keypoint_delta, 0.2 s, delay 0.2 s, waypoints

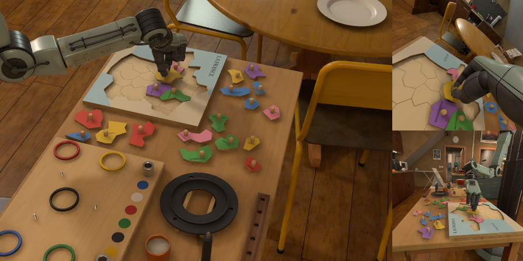R -48 967 1294, 2 100 2, 39 -3 92, 0, tips 20 42 148, 22 68 150, 8 54 76, -14 52 67. Base. Camera 1019, 3 68 73, 100 -4 0

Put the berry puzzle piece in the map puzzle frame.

R498502501500500498500500498t501508497i501491497m500500500r500499501
